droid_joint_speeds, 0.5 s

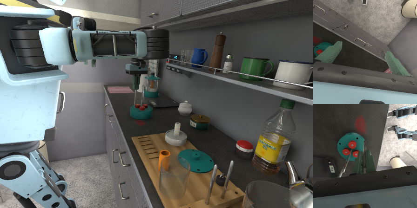R joints 109 26 -95 97 96 -87 -16, 456 -91 194, -1 0 -100, -100 6 1, 7. L joints 117 48 -83 131 -70 97 -95, 310 179 287, 0 0 -100, 0 100 0, 110. Torso joints 499. Base. Camera -44 -810 402, 64 70 -32, 75 -66 8

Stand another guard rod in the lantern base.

[-0.10, -0.42, -0.01, -0.46, -0.06, 0.03, -0.30, 1.00, -0.01, 0.00, 0.00, 0.00, 0.00, 0.00, 0.00, 0.00, 0.001, 0.000, 0.000, 0.000]
